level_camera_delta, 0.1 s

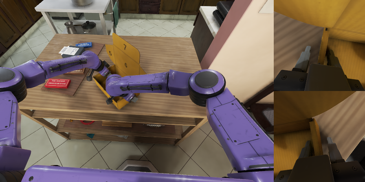R -26 610 385, 32 90 29, 67 0 -75, 42. L -181 611 561, 26 90 34, 66 9 -74, 46. Base. Head 3 55. Camera 1454, 0 82 57, 100 0 0

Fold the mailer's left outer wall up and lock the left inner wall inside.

R503491504501499497510 L505490498495500490501 B500500500
